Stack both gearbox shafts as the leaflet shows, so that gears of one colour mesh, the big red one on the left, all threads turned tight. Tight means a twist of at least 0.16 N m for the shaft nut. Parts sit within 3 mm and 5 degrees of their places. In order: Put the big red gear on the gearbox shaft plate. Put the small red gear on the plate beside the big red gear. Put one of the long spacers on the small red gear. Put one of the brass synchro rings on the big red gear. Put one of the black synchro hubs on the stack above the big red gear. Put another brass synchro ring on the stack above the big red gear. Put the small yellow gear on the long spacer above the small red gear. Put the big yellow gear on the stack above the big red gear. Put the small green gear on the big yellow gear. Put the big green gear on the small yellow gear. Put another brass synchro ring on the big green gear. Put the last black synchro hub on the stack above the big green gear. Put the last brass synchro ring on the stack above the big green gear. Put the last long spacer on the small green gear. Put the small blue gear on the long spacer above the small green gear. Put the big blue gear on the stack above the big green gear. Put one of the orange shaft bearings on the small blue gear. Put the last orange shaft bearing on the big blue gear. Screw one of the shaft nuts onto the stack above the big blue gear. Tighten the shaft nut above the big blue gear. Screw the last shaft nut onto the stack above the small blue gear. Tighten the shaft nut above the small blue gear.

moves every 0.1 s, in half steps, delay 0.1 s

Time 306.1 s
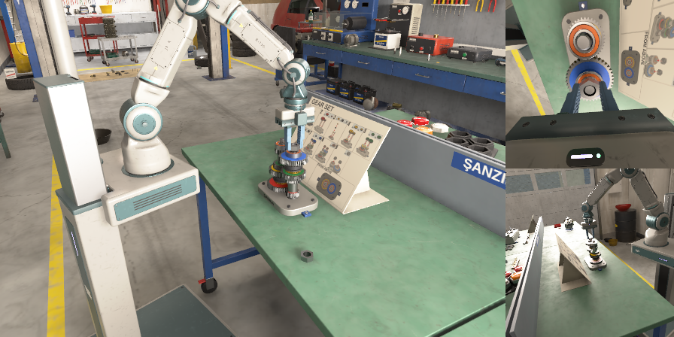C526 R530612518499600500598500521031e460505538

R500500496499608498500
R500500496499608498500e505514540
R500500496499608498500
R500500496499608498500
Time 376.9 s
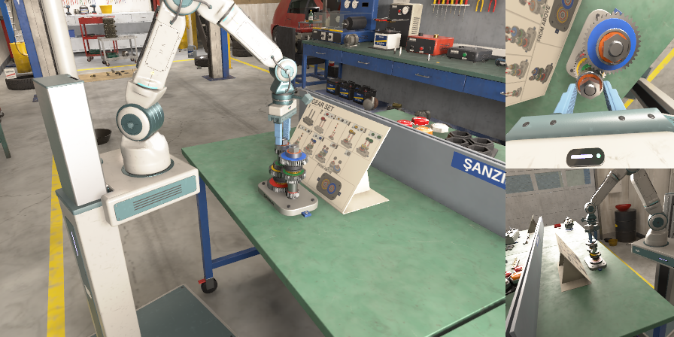C526 R522613534500600500448500415045e454501516

hold
hold
hold
R501500502500518500500
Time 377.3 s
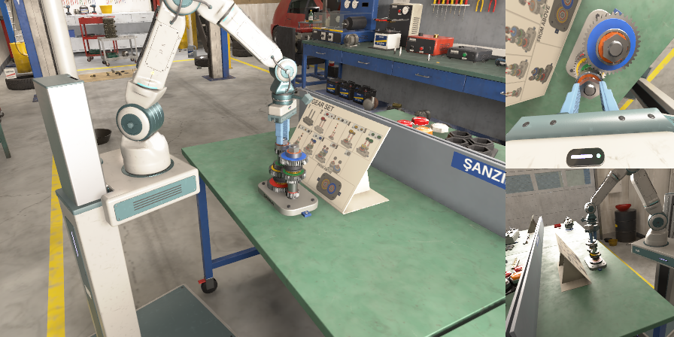C526 R522613534500600500448500414031e454501516

R500500500501558502491
R500500500501594502500
R500500500500610500500
R500500500500612500500
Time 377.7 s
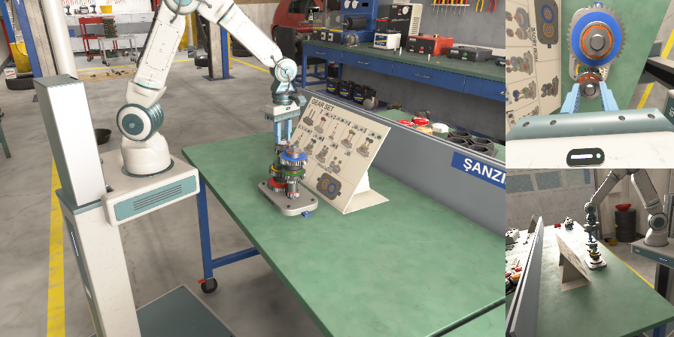C526 R522613534500600500411500455031e454501520

R500500500501612502500
R500500500501612502500
R500500500502612499500
R500500500502612499500
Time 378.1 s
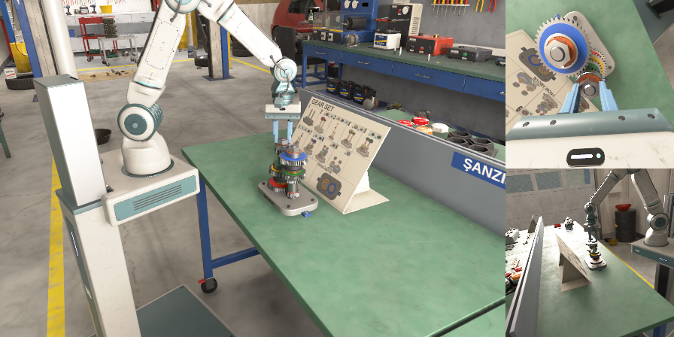C526 R522613534500600500406500533031e453500524

R500500500502610499500
R500500500502612499500
R500500500502612499500
R500500500502612499500
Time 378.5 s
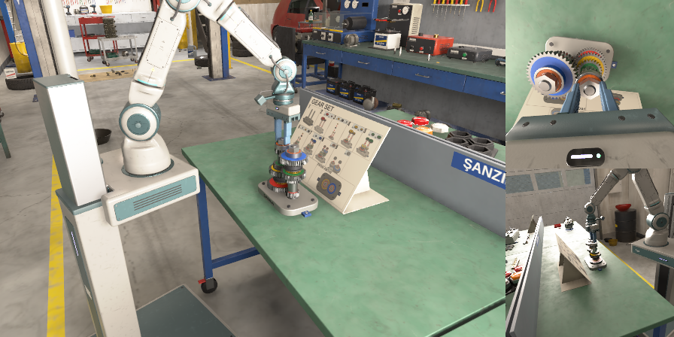C526 R522613534500600500457500590031e453500528

R500500500502612499500
R500500500502612499500
R500500500502612499500
R500500500502612499500
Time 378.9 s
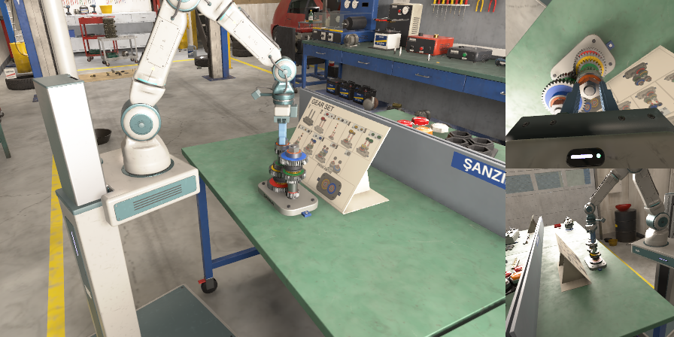C526 R522613534500600500535500594031e453501532

R500500500502612499500e499502512
R500500500502612499500
R500500500502612499500
R500500500501612497500
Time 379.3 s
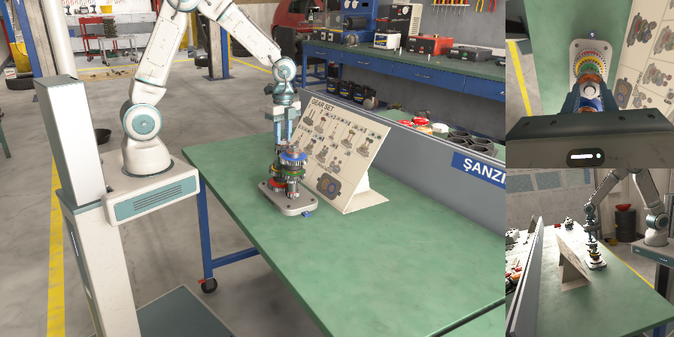C526 R522613534499600500592501540031e453501536

R500500500499610498500
R500500500499610498500
R500500500499612498500
R500500500499604498500
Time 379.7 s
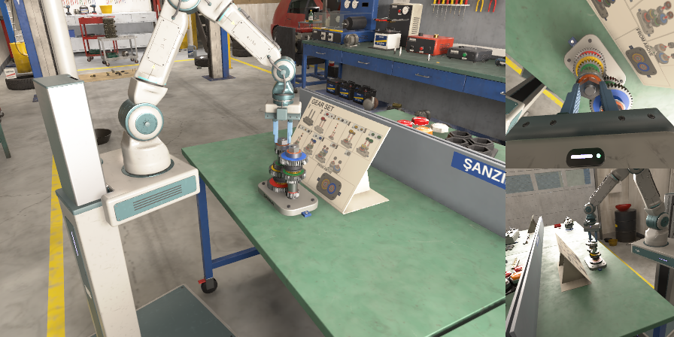C526 R522613534499600500593501463031e452502541

R500500500499580498500
R500500500499558498500
R500500500499550498500
R500500500499542498500
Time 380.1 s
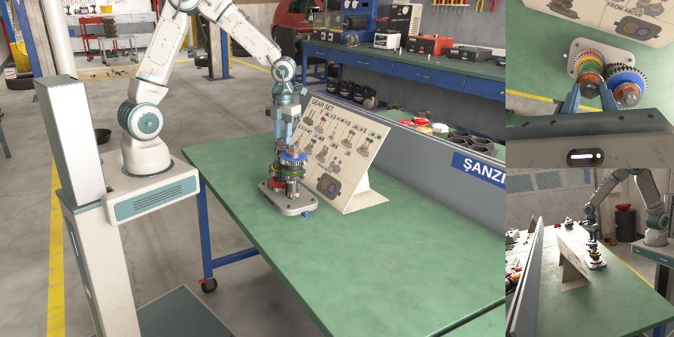C526 R522613534499600500565501424031e452503544

R500500500499524498500
hold
hold
R500500500499502498529
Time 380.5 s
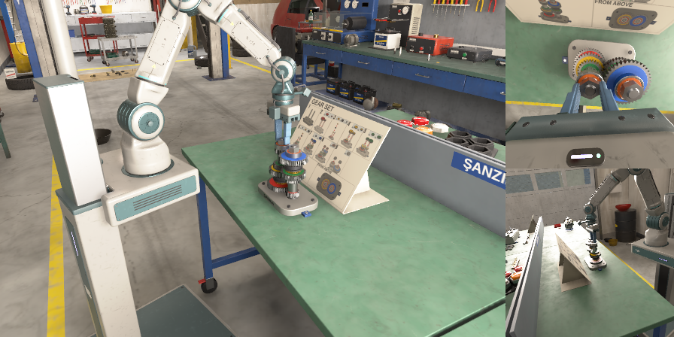C526 R522613534500600500557500418031e452503545

hold
hold
hold
hold
R501484497
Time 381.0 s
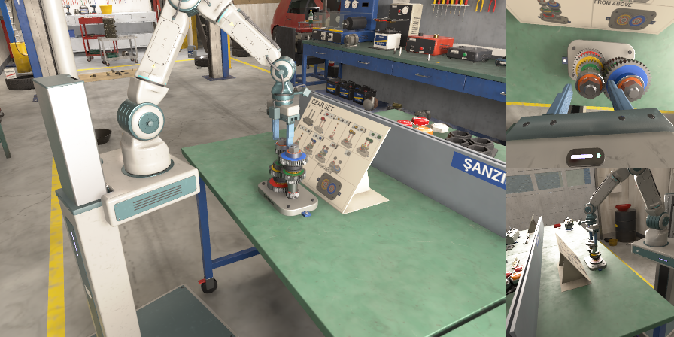C526 R522613534500600500556500417060e452503545

R500462500
R500430500
R500406500
R500392500
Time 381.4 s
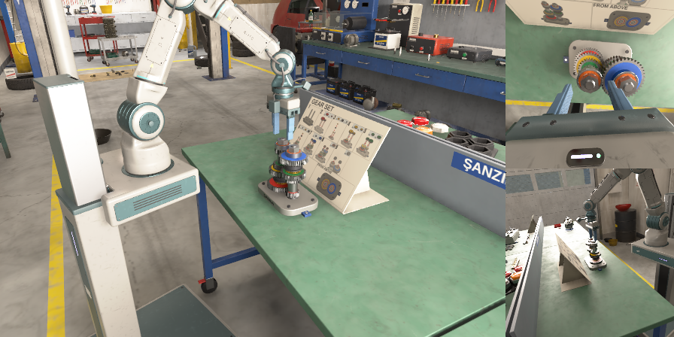C526 R522603534500600500556500417060e445499542

R500394500
R500414500
R500440500
R500468500
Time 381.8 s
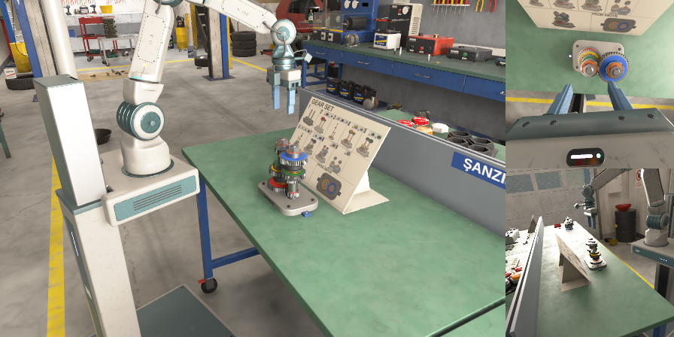C526 R522584534501600500556500417060e438496537

hold
hold
hold
R500500500
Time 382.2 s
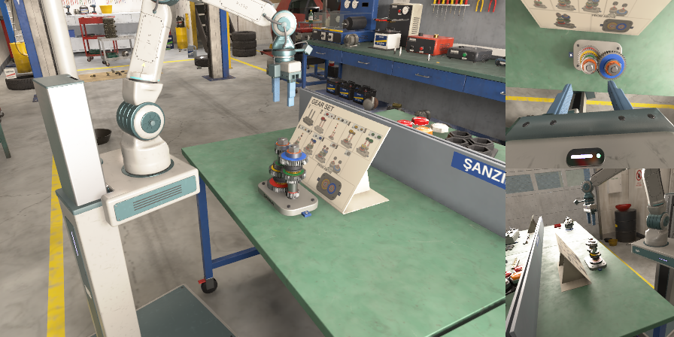C526 R522581534500600500556500417060e438496537

hold
hold
hold
hold
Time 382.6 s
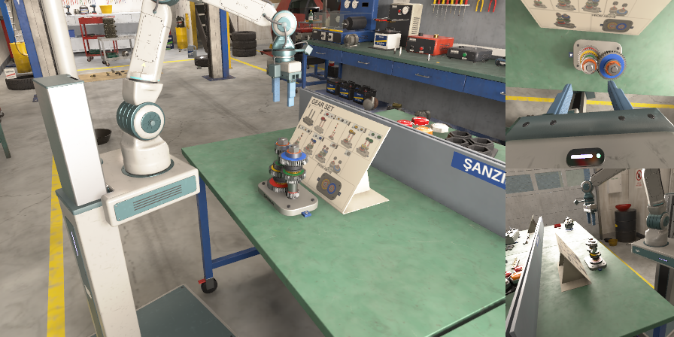C526 R522581534500600500556500417060e438496537

hold
hold
hold
hold
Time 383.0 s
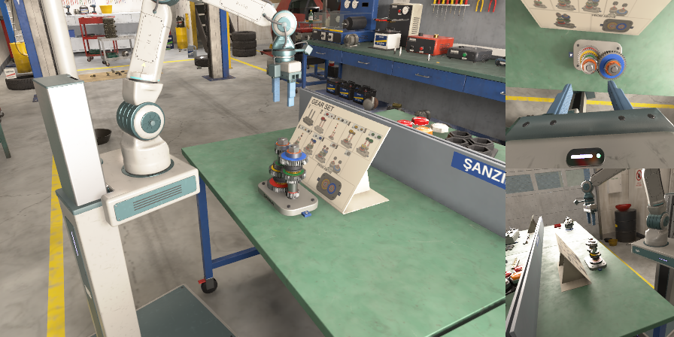C526 R522581534500600500556500417060e438496537

done
